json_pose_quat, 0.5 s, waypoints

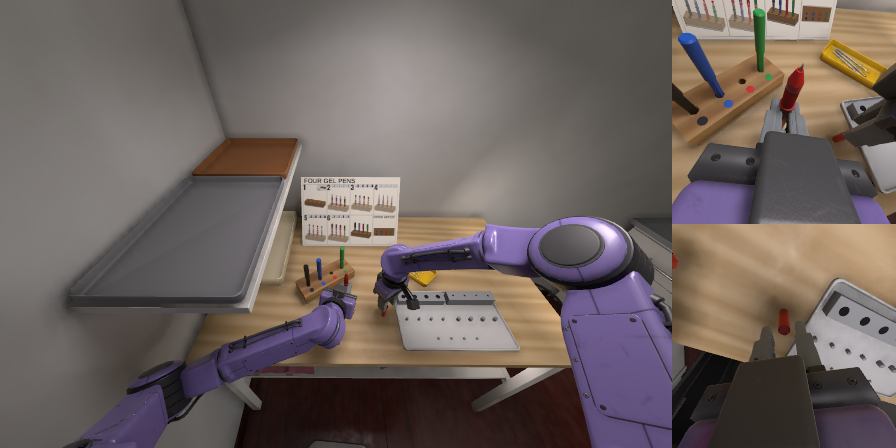R 522 -129 834, 0 0 -100, 62 -78 0, 30. L 545 3 872, 84 -22 -50, -25 -97 0, 11. Base. Camera 134 6 1491, 76 5 -65, 7 -100 0
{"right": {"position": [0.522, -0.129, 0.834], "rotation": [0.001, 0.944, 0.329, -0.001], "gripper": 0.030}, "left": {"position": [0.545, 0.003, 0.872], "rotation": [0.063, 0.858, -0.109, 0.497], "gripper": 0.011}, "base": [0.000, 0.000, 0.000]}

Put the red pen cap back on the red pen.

{"right": {"position": [0.522, -0.129, 0.810], "rotation": [0.001, 0.944, 0.329, 0.000]}, "left": {"gripper": 0.000}}
